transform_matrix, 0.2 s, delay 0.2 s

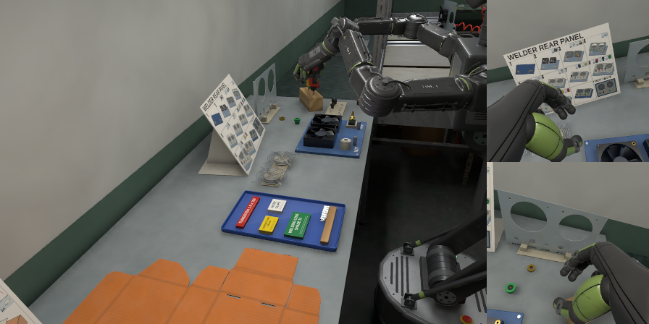R 627 -349 225, 10 35 -93, 97 -25 2, 32, tips 15 23 124, 24 70 126, 6 70 125, -10 40 66, -21 39 60. L 575 63 302, 10 -37 -92, -97 -25 0, 32, tips 15 -23 124, 24 -70 126, 6 -70 125, -10 -40 66, -21 -39 59. Base. Camera 322 1394 690, 33 -82 -47, -94 -34 -7
right matrix: 0.228 0.968 0.105 0.627 0.903 -0.251 0.348 -0.349 0.363 0.015 -0.932 0.225; gripper: 0.032; thumb: 0.015 0.023 0.124; index: 0.024 0.070 0.126; middle: 0.006 0.070 0.125; ring: -0.010 0.040 0.066; little: -0.021 0.039 0.060
left matrix: 0.232 -0.967 0.100 0.575 -0.894 -0.253 -0.370 0.063 0.383 -0.004 -0.924 0.302; gripper: 0.032; thumb: 0.015 -0.023 0.124; index: 0.024 -0.070 0.126; middle: 0.006 -0.070 0.125; ring: -0.010 -0.040 0.066; little: -0.021 -0.039 0.059
base: 0.000 0.000 0.000

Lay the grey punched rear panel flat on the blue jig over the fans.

right matrix: 0.328 0.920 0.213 0.673 0.788 -0.391 0.476 -0.419 0.521 0.012 -0.853 0.272; gripper: 0.033; index: 0.024 0.071 0.125; middle: 0.006 0.071 0.125; ring: -0.010 0.040 0.067
left matrix: 0.289 -0.935 0.203 0.641 -0.801 -0.353 -0.483 -0.013 0.524 -0.023 -0.852 0.286; thumb: 0.015 -0.024 0.124; middle: 0.006 -0.071 0.125; ring: -0.010 -0.041 0.066
